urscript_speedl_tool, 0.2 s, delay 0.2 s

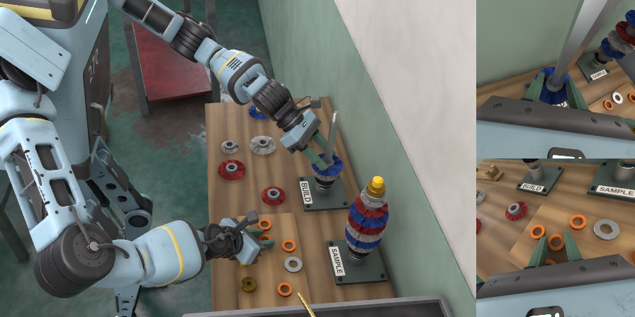R 46 945 682, 61 62 50, 63 0 -77, 32. L 208 840 849, 67 62 -40, -51 -1 -86, 44. Base. Camera 971, -1 70 71, 100 2 0

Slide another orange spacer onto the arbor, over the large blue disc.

speedl(in_tool([0.023, 0.000, -0.018, 0.00, 0.00, 0.00]), a=5) # right
rq_move(255) # right
speedl(in_tool([-0.010, 0.003, -0.028, 0.00, 0.00, 0.00]), a=5) # left
rq_move(154) # left
set_base([0.000, 0.000, 0.00])
